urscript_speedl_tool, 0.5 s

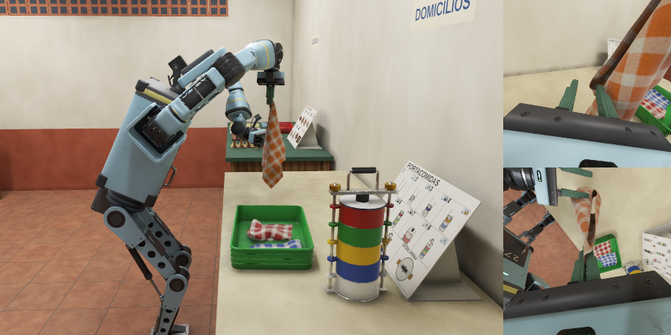R 75 153 1664, -6 96 -26, 98 0 -20, 2. L 115 339 1738, 82 17 -55, -56 1 -83, 34. Base. Camera 580, 0 25 97, 100 0 0

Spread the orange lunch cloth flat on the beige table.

speedl(in_tool([0.000, 0.000, 0.000, 0.00, 0.00, 0.00]), a=5) # right
rq_move(255) # right
speedl(in_tool([0.002, -0.003, 0.006, -0.28, 0.01, 0.04]), a=5) # left
rq_move(177) # left
set_base([0.000, 0.000, 0.000])
